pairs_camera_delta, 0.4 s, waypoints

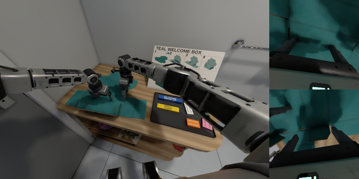R -56 8 614, -2 76 65, 19 -63 75, 108. L -212 59 609, 3 59 81, 98 13 -13, 110. Base. Head -8 46. Camera 493, 0 -70 -72

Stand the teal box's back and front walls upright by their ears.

R: position x=-3 y=+4 z=-11 rotation rx=-0.3 ry=-0.1 rz=+0.0 | L: position x=-1 y=+7 z=+7 rotation rx=-0.1 ry=-0.1 rz=+0.0 | base forward=+0 left=+0 turn_left=+0.0 | head pan=-0.1 tilt=-0.2
